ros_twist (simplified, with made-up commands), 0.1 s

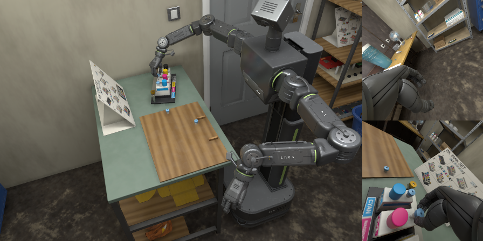R 482 -542 140, 0 1 -100, 87 50 0, 15, tips 12 23 104, 19 50 105, 5 51 106, -9 36 47, -18 35 43. L 471 487 231, 0 0 -100, -82 -57 0, 39, tips 13 -13 105, 20 -65 106, 6 -65 105, -9 -34 56, -18 -33 50. Base. Camera 733 930 1127, -18 -70 -69, -95 31 -7

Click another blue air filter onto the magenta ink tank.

right_twist: {linear: {x: 0.002, y: 0.000, z: -0.020}, angular: {x: 0.00, y: 0.00, z: 0.00}}
right_gripper: {position: 0.000}
right_thumb: {thumb_x: 0.000, thumb_y: 0.000, thumb_z: 0.000}
right_index: {index_x: 0.000, index_y: 0.000, index_z: 0.000}
right_middle: {middle_x: 0.000, middle_y: 0.000, middle_z: 0.000}
right_ring: {ring_x: 0.000, ring_y: 0.000, ring_z: 0.000}
right_little: {little_x: 0.000, little_y: 0.000, little_z: 0.000}
left_twist: {linear: {x: 0.000, y: 0.000, z: 0.000}, angular: {x: 0.00, y: 0.00, z: 0.00}}
left_gripper: {position: 0.039}
left_thumb: {thumb_x: 0.000, thumb_y: 0.000, thumb_z: 0.000}
left_index: {index_x: 0.000, index_y: 0.000, index_z: 0.000}
left_middle: {middle_x: 0.000, middle_y: 0.000, middle_z: 0.000}
left_ring: {ring_x: 0.000, ring_y: 0.000, ring_z: 0.000}
left_little: {little_x: 0.000, little_y: 0.000, little_z: 0.000}
cmd_vel: {linear: {x: 0.000, y: 0.000}, angular: {z: 0.00}}
